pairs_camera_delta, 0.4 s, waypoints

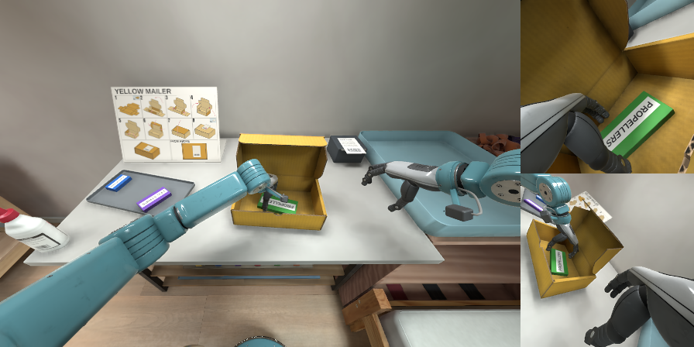R 319 54 464, -8 62 78, -42 -73 53, 71, tips 15 4 124, 21 90 125, 4 90 125. L 32 90 635, 0 74 67, -33 63 -70, 79, tips 15 0 124, 21 -94 125, 4 -93 125. Base. Head 0 42. Camera 1428, 0 -74 -67

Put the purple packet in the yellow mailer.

R: position x=+0 y=+0 z=+0 grip=+1 thumb thumb_x=+0 thumb_y=+0 thumb_z=+0 index index_x=+0 index_y=+0 index_z=+0 middle middle_x=+0 middle_y=+0 middle_z=+0 | L: position x=-8 y=-31 z=-86 grip=-1 thumb thumb_x=+0 thumb_y=+0 thumb_z=+0 index index_x=+0 index_y=+0 index_z=+0 middle middle_x=+0 middle_y=+0 middle_z=+0 | base forward=+0 left=+0 turn_left=+0.0 | head pan=+0.1 tilt=+0.1
